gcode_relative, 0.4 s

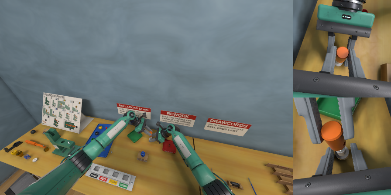R 663 40 17, 5 74 -67, 100 -7 0, 33. L 663 47 87, -7 -74 -67, -100 9 0, 23. Camera 145 11 743, 83 10 -54, 12 -99 0

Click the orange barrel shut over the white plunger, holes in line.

T1 G91 G1 X0.0 Y0.1 Z0.0
T2 G91 G1 X0.2 Y-0.6 Z-19.0 A0.0 B0.0 C0.0 S0.0
